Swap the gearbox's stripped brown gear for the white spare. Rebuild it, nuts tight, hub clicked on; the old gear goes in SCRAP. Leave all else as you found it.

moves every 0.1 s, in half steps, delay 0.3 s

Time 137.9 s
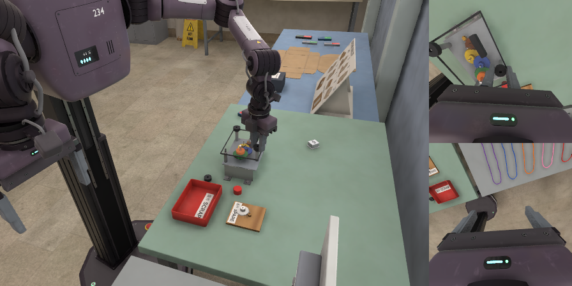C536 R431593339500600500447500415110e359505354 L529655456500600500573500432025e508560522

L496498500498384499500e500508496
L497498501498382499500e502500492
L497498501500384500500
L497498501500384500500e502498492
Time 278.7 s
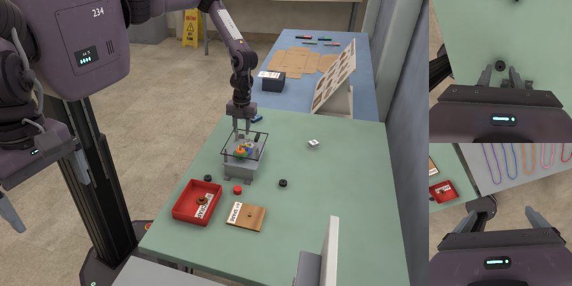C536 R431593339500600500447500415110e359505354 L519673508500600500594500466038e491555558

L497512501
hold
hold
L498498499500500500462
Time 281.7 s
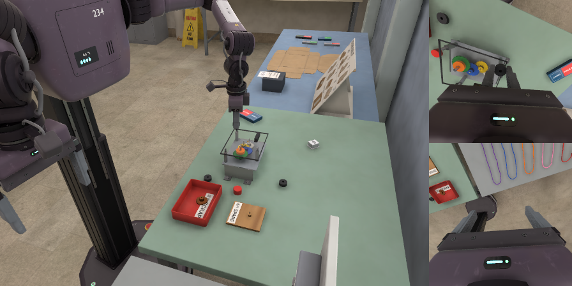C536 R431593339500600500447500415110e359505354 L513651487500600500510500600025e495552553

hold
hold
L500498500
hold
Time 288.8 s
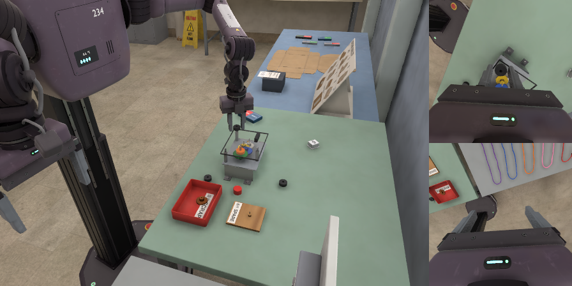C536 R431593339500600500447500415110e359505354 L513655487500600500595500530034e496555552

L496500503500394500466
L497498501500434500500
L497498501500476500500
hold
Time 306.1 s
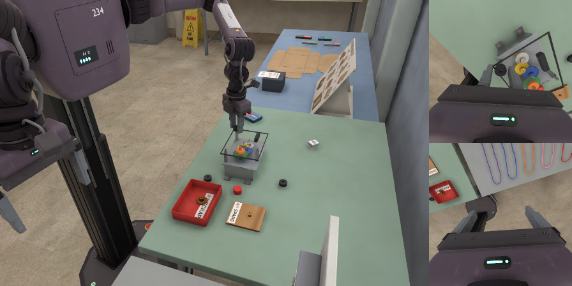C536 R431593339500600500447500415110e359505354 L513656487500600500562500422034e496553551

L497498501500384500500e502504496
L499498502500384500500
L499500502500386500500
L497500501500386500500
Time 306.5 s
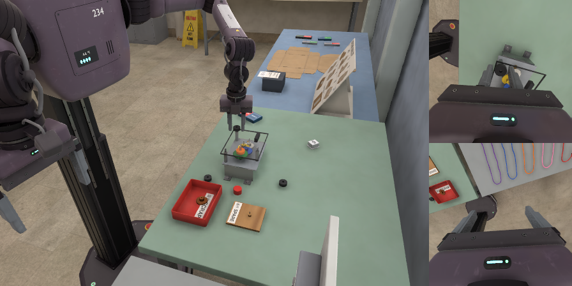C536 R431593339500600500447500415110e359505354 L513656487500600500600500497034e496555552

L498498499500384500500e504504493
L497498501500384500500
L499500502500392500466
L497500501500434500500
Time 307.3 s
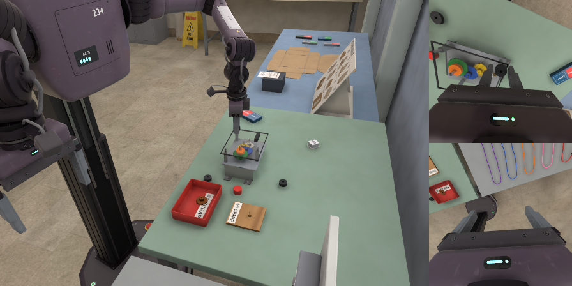C536 R431593339500600500447500415110e359505354 L513656487500600500510499599027e495557552

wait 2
L498498499498546499500
L498498499498594499500e504490497
L498498499499612502500
L498498499499612502500
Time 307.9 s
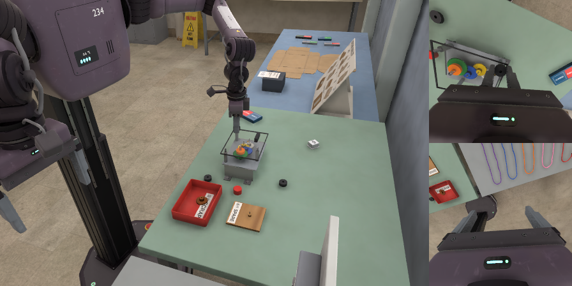C536 R431593339500600500447500415110e359505354 L513656487500600501515499599025e495557552

L498498499500612500500
L498498499500612500500
L498498499499612502500e505492494
L498498499499612502500
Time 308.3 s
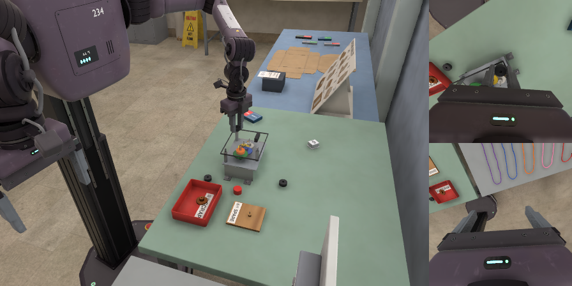C536 R431593339500600500447500415110e359505354 L514656487500600500583499556025e496555552

L498498499500612500500
L498498499500612500500
L496498498500612500500
L496498500500614500500e506488492
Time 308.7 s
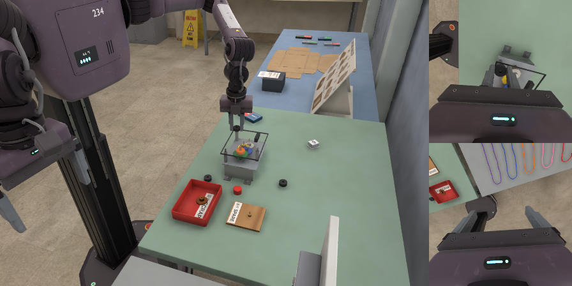C536 R431593339500600500447500415110e359505354 L514656487501600500597500474025e496554551

L496498500500614500500
L496498500502612501500
L496498500502612501500
L496498500500612500500
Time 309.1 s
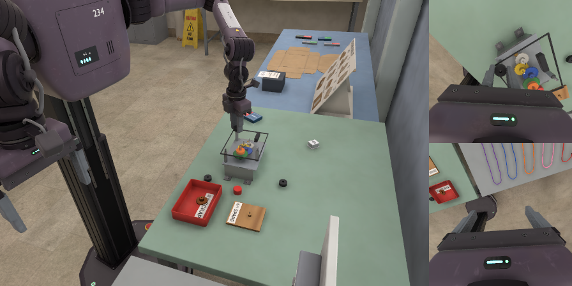C536 R431593339500600500447500415110e359506354 L514656487501600500544499410025e496553551

L497498501500614500500
L497498501500614500500e507488490
L497498501500612500500
L497498501500610500500
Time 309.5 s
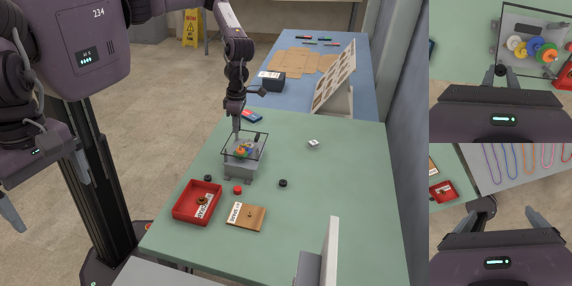C536 R431593339500600500447500415110e359506354 L514656487500600500462500408025e497552551

L497498501500600500500
L497498501501586498500
L497498501501570498500
L497498501500552500500
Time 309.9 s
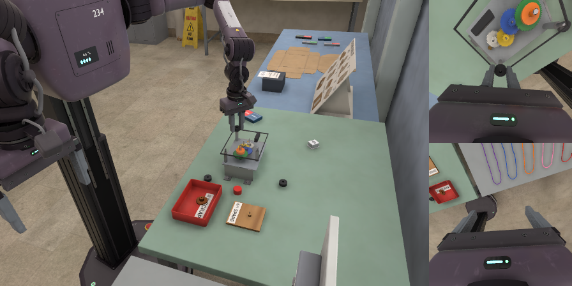C536 R431593339500600500447500415110e359506354 L514656487500600500406500466025e497550550

L497498501500530500500
hold
L497498501500506500500
hold
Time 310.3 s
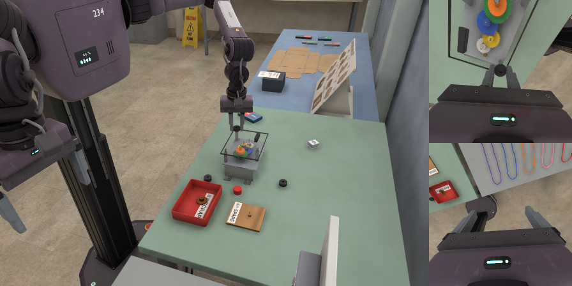C536 R431593339500600500447500415110e359506354 L514656487500600500400500510025e497550550

hold
hold
hold
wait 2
L495498502
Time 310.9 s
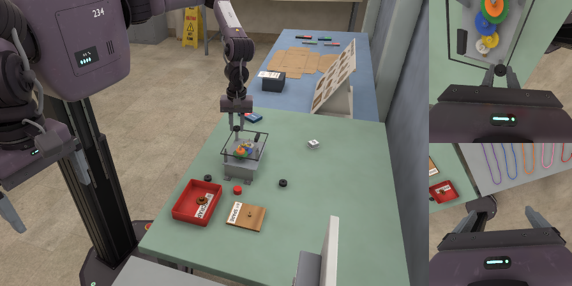C536 R431593339500600500447500415110e359506354 L514656487500600500401500512025e497550550

hold
hold
L495498502500502500513
hold
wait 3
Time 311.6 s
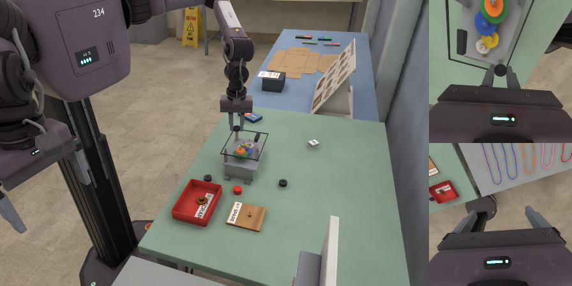C536 R431593339500600500447500415110e359506354 L514656487500600500401500513025e497550550

hold
hold
hold
hold
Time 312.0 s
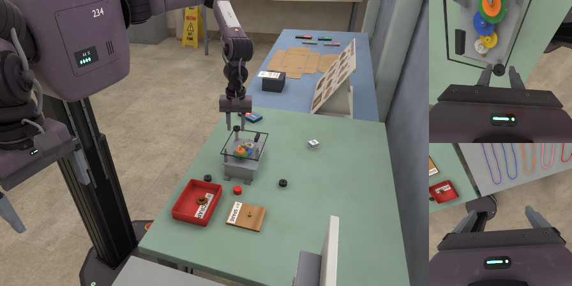C536 R431593339500600500447500415110e359506354 L513656487500600500401500513038e497550550

hold
L499480502
L501462498500496500500
L512454481500480500500
L525454463500460500500e520482470
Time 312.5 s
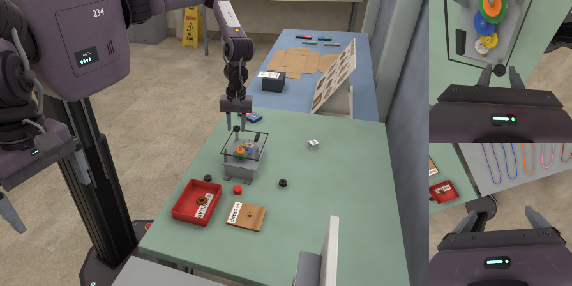C536 R431593339500600500447500415110e359506354 L513656487500600500401500513038e497550550

L538466447500430500500e531484444
L547480434500404500500
L549490430500394500500
L547498429500390500500
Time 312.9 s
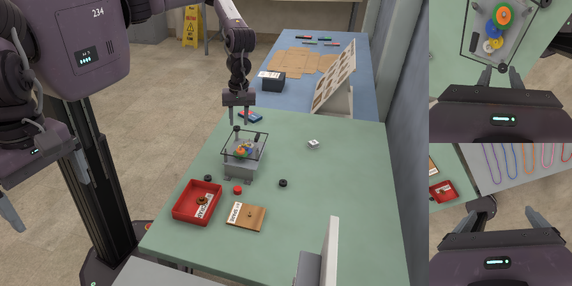C536 R431593339500600500447500415110e359505354 L516647483500600500400500498038e498547548

L546506431500390500500
L548512432501392498500
L548520432501392498500e518522411
L547528434499390497500
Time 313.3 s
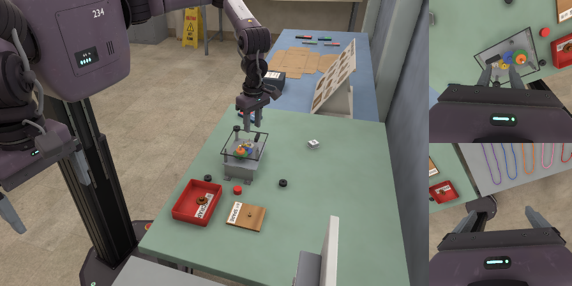C536 R431593339500600500447500415110e359506354 L527645468500600500430500429038e505548533

L545534438499390497500
L540544442500392500500
L537552449498392499500
L531562457499394497500
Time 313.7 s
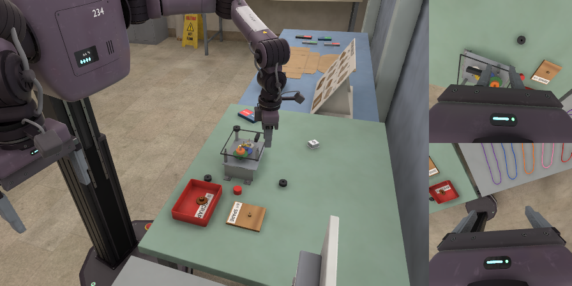C536 R431593339500600500447500415110e359505354 L538649453500600500505500400038e509553515

L523566471501408498500
L513564482500428500500
L506550492498458499500
L503532499499484497500
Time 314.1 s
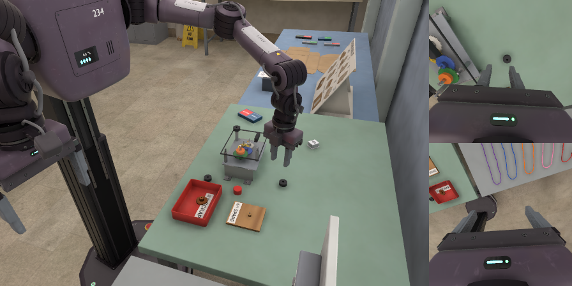C536 R431593339500600500447500415110e359506354 L546661441500600500576500435038e507564498

L500512504499496497500
L497502505
hold
L498498504500500500500
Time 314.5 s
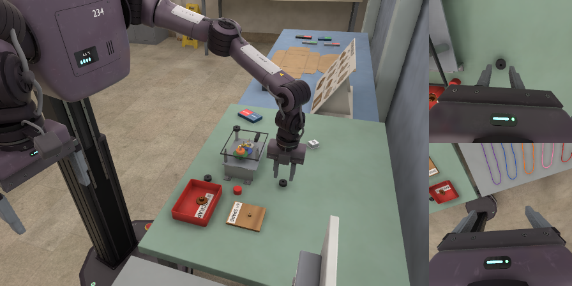C536 R431593339500600500447500415110e359506354 L549672438500600500594500466038e503572488

hold
hold
hold
hold
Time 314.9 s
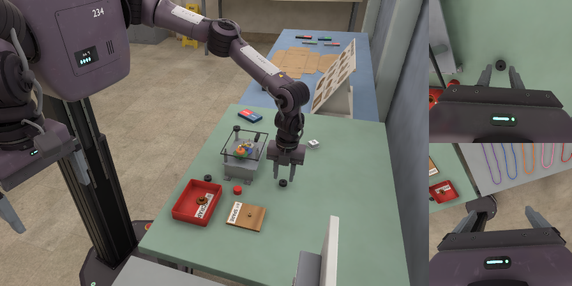C536 R431593339500600500447500415110e359506354 L549673438500600500594500467038e503572488

L497498505
hold
L497498505
hold
hold
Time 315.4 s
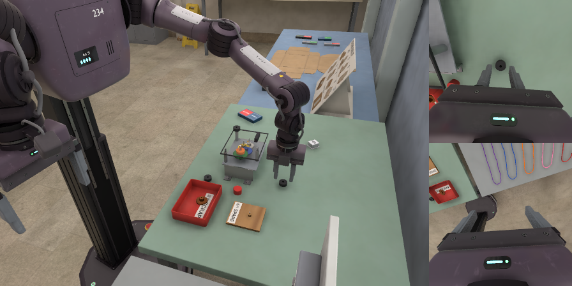C536 R431593339500600500447500415110e359506354 L549673438500600500594500467038e503572488

hold
L496512503
L497526501
L497526501
L496520503
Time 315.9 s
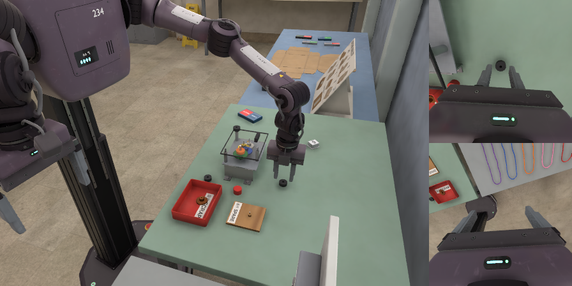C536 R431593339500600500447500415110e359506354 L549673438500600500594500467038e503572488

L496510503
hold
hold
L496498507500500500462
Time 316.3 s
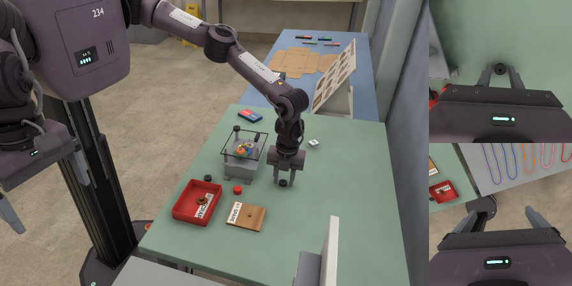C536 R431593339500600500447500415110e359506354 L549678438500600500594500467038e500575484

hold
hold
hold
hold
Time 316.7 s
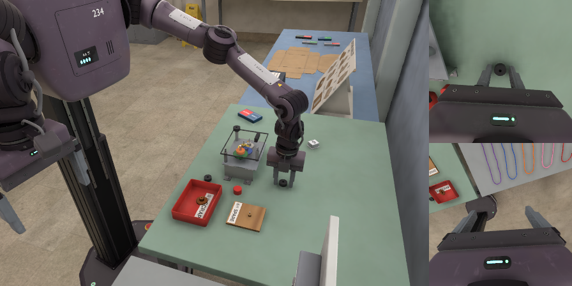C536 R431593339500600500447500415110e359506354 L549679438500600500594500467038e500576483

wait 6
L495498506
hold
L496498504
hold
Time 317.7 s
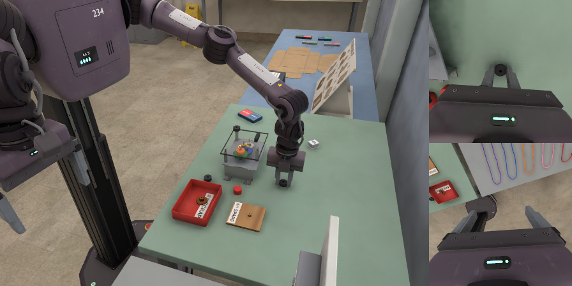C536 R431593339500600500447500415110e359506354 L549679438500600500594500466026e500576483

L496496503
L496482504500496500500
L495462506500486500500
L491444509500456500500
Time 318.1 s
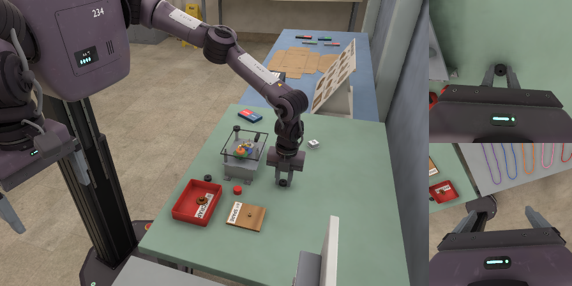C536 R431593339500600500447500415110e359506354 L549679438500600500594500467026e500576483

L484432514500424500500e521476551
L478428522500406500500
L472430529499400502500
L466440532499400502500
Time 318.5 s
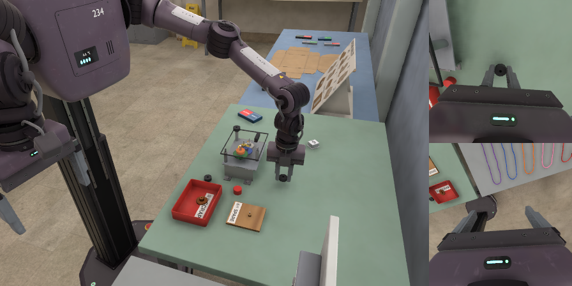C536 R431593338500600500447500415110e359506354 L548672438500600500598500482026e503573490

L462446535500402500500e506482559
L457454541500400500500e510462556
L452460545499400502500e508452555
L450476546499410502500e503456551
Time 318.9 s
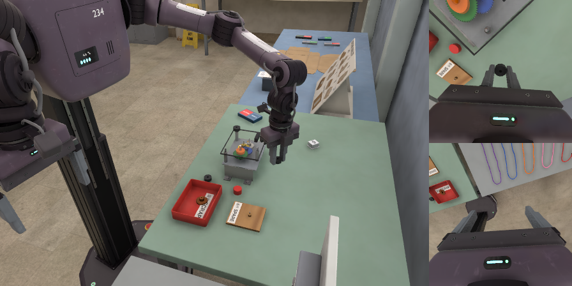C536 R431593339500600500447500415110e359506354 L543657443501600500585500552026e507570505

L453490544499424502500e498476544
L469506531499452502500
L483514516499480502500
L493512505
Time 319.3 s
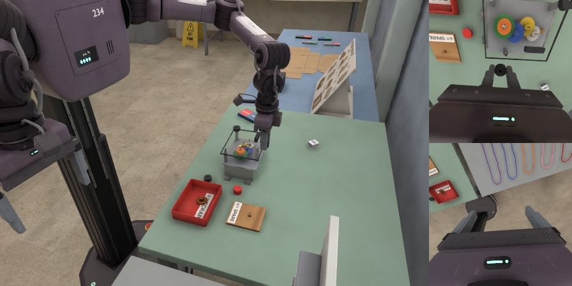C536 R431593339500600500447500415110e359505354 L533649452501600500530500596026e508561519

hold
hold
hold
hold
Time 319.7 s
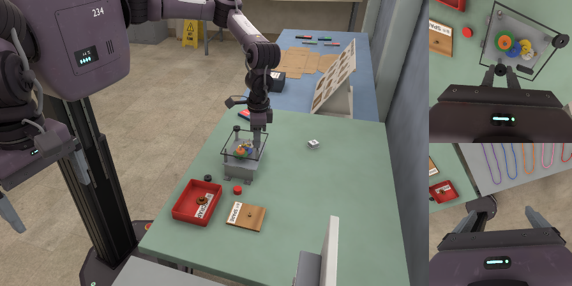C536 R431593339500600500447500415110e359505354 L528651457500600500508500600026e507561524

hold
L502500501
L503500499
hold
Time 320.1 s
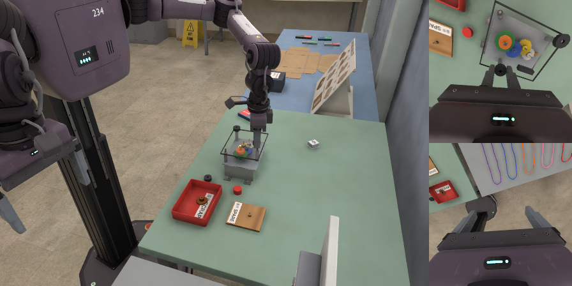C536 R431593339500600500447500415110e359505354 L528651457500600500508500600026e507561524

hold
hold
hold
L500500500
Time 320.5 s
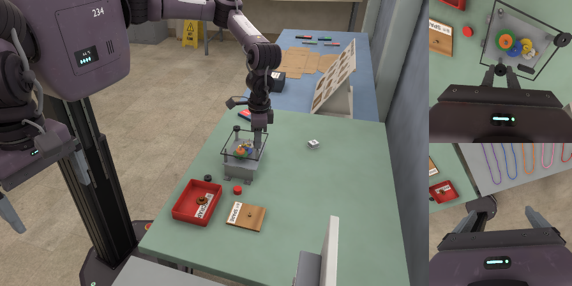C536 R431593339500600500447500415110e359505354 L529651456500600500508500600026e507561524

L500504500
L499508502
L499508502
L497508501
L496508503
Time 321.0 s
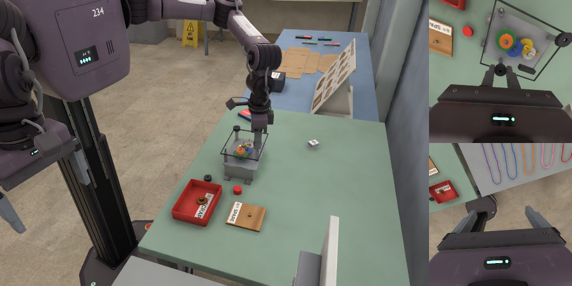C536 R431593339500600500447500415110e359505354 L529652456500600500508500600026e507561523

L496512503
L496514503
L499506502
L497498501500500500500
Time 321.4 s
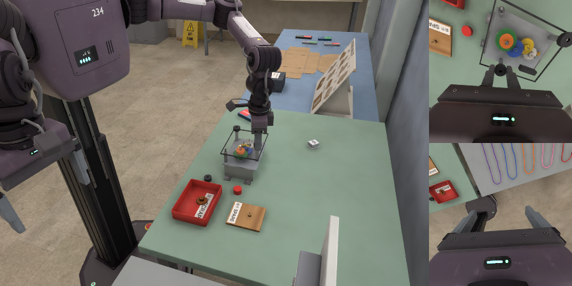C536 R431593339500600500447500415110e359505354 L529653456500600500508500600026e507562523

hold
hold
L497498501500548500500
L497498501500596500500
L497498501500614500500e505480489
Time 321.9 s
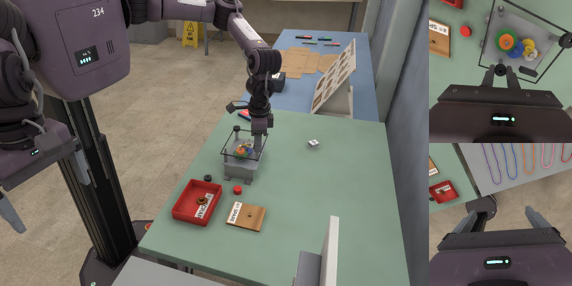C536 R431593339500600500447500415110e359505354 L529655456500600500508500600026e507563523

L497498501500614500500
L497498501500616500500
L497498501500616500500
L497498501500616500500e505480487
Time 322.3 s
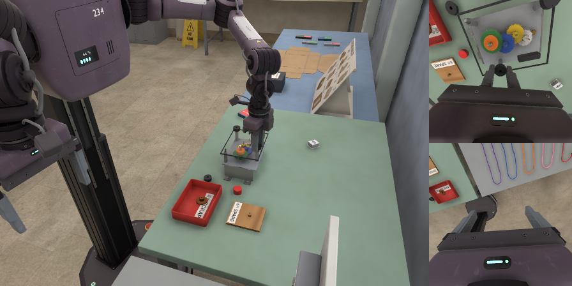C536 R431593339500600500447500415110e359505354 L529655456500600500569500573026e508560522

L497498501500614500500
L497498501500614500500
L497498501500616500500e503480486
Re508496502 L497498501500616500500
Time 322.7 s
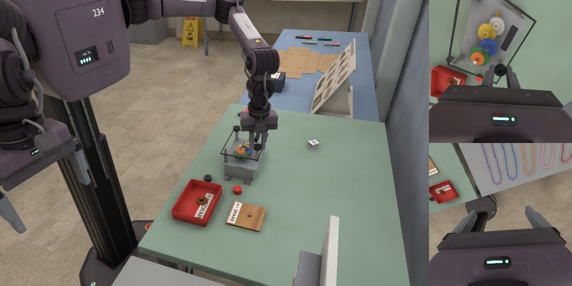C536 R431593339500600500447500415110e359505354 L529655456500600500600500505026e508557521

L497498501500616500500e502478487
L497498501498616499500
L497498501500616500500
L497498501500616500500
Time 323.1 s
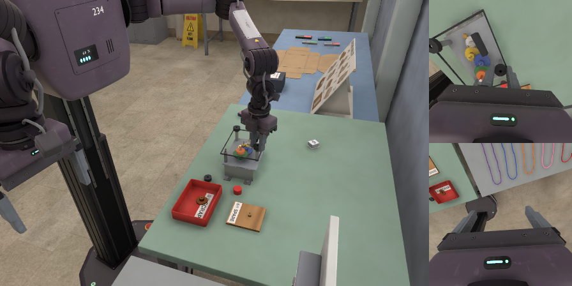C536 R431593339500600500447500415110e359505354 L529655456500600500560500420026e509552519

L497498501500614500500e502476483
L497498501500614500500
L497498501500614500500
L497498501500616500500e501492489
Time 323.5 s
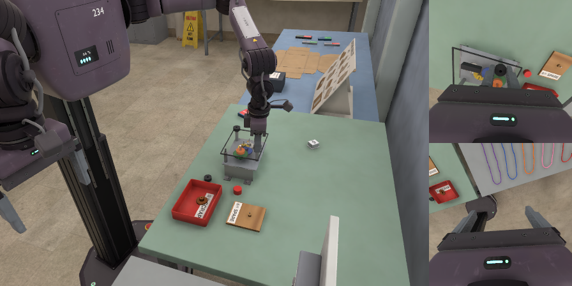C536 R431593339500600500447500415110e359505354 L529655456500600500476500403026e509548518

L497498501500616500500e501504498
L497498501500614500500
L497498501500614500500e500504491
L497498501500616500500
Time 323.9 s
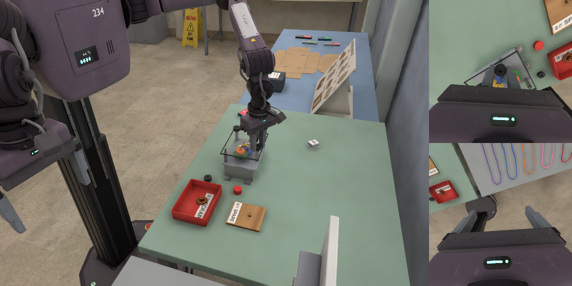C536 R431593339500600500447500415110e359505354 L529655456500600500410500456026e509544515

L497498501500608500510e501506498
L497498501500568500508
hold
L497498501500504500500
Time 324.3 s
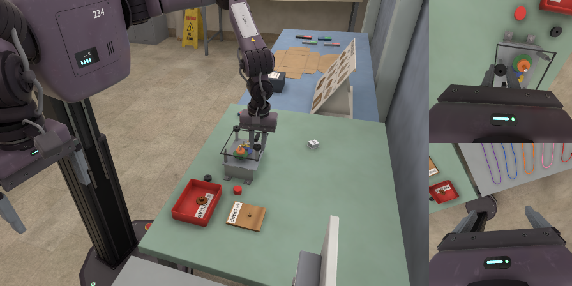C536 R431593339500600500447500415110e359506354 L529655456500600500408500539026e509543515

hold
hold
L501500503500490500500
L501500503500450500500
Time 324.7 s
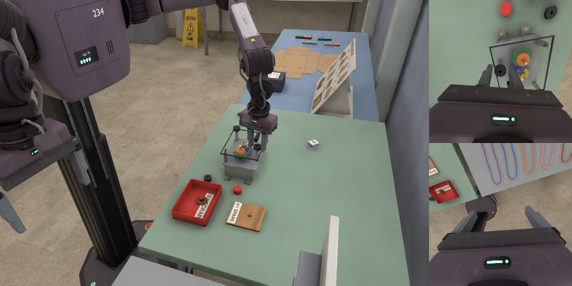C536 R431593339500600500447500415110e359505354 L529655456500600500418500557034e509544515

L498500504500408500500
L498498504500390500500
L499498502500386500500
L499498502500384500500
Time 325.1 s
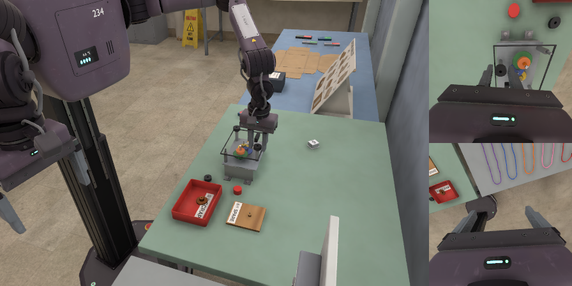C536 R431593339500600500447500415110e359505354 L529655456500600500406500534034e509545516

L499500502500384500500
L499500502500384500500e498518504
L497498501500386500500
L497498501501386498500
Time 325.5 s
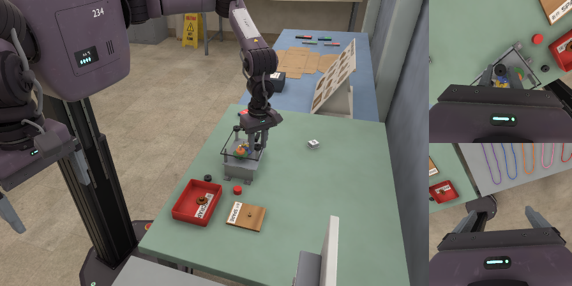C536 R431593339500600500447500415110e359505354 L529655456500600500413500450034e509551519

L498500504501384498500
L498500504500384500500e498518499
L499498502500386500500
L499498502500386500500
